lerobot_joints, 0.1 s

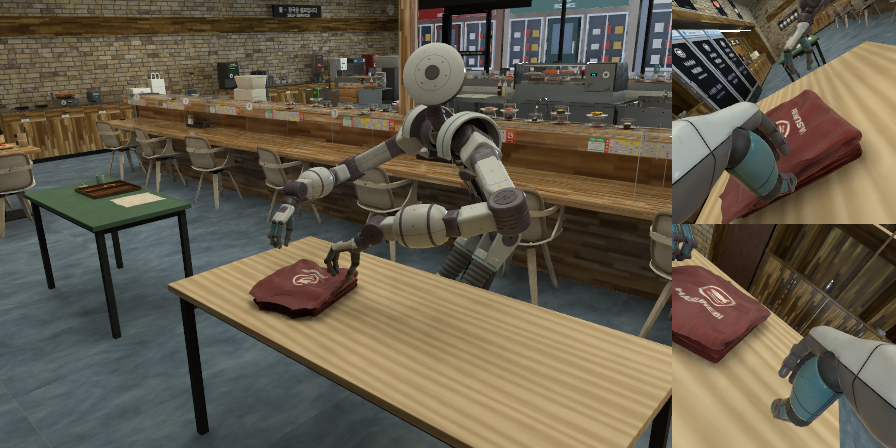R joints 72 49 -58 100 64 -44 -1, 761 -148 103, 12 13 -98, 71 68 18, 36, tips 21 29 153, 30 86 154, 6 86 155. L joints 59 73 -55 118 74 -31 -8, 608 269 108, 13 -14 -98, -68 71 -19, 30, tips 21 -33 153, 30 -83 154, 6 -83 155. Torso joints 450. Base. Camera 1092 2137 909, -23 -92 -30, -97 25 -4
{"right_j1.pos": 71.7, "right_j2.pos": 48.7, "right_j3.pos": -57.9, "right_j4.pos": 100.4, "right_j5.pos": 63.6, "right_j6.pos": -44.0, "right_j7.pos": -1.2, "right_grip.pos": 31, "right_thumb_x.pos": 21.3, "right_thumb_y.pos": 29.4, "right_thumb_z.pos": 153.1, "right_index_x.pos": 29.7, "right_index_y.pos": 86.5, "right_index_z.pos": 154.1, "right_middle_x.pos": 5.9, "right_middle_y.pos": 85.9, "right_middle_z.pos": 154.6, "left_j1.pos": 58.6, "left_j2.pos": 73.4, "left_j3.pos": -54.9, "left_j4.pos": 118.0, "left_j5.pos": 73.7, "left_j6.pos": -30.8, "left_j7.pos": -7.8, "left_grip.pos": 25, "left_thumb_x.pos": 21.4, "left_thumb_y.pos": -32.5, "left_thumb_z.pos": 152.9, "left_index_x.pos": 30.0, "left_index_y.pos": -83.1, "left_index_z.pos": 154.5, "left_middle_x.pos": 6.2, "left_middle_y.pos": -83.2, "left_middle_z.pos": 154.5, "t1.pos": 450.5, "forward.pos": 0.0, "left.pos": 0.0, "turn_left.pos": 0.0}

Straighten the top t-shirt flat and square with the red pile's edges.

{"right_j1.pos": 71.7, "right_j2.pos": 48.6, "right_j3.pos": -57.9, "right_j4.pos": 100.4, "right_j5.pos": 63.5, "right_j6.pos": -44.0, "right_j7.pos": -1.2, "right_grip.pos": 30, "right_thumb_x.pos": 21.3, "right_thumb_y.pos": 30.0, "right_thumb_z.pos": 153.1, "right_index_x.pos": 29.6, "right_index_y.pos": 86.3, "right_index_z.pos": 154.1, "right_middle_x.pos": 5.9, "right_middle_y.pos": 85.7, "right_middle_z.pos": 154.6, "left_j1.pos": 58.1, "left_j2.pos": 76.1, "left_j3.pos": -54.4, "left_j4.pos": 116.9, "left_j5.pos": 81.1, "left_j6.pos": -28.5, "left_j7.pos": -14.7, "left_grip.pos": 25, "left_thumb_x.pos": 21.4, "left_thumb_y.pos": -32.0, "left_thumb_z.pos": 153.0, "left_index_x.pos": 30.0, "left_index_y.pos": -83.3, "left_index_z.pos": 154.4, "left_middle_x.pos": 5.5, "left_middle_y.pos": -83.7, "left_middle_z.pos": 154.4, "t1.pos": 450.4, "forward.pos": -0.1, "left.pos": 0.0, "turn_left.pos": 0.0}
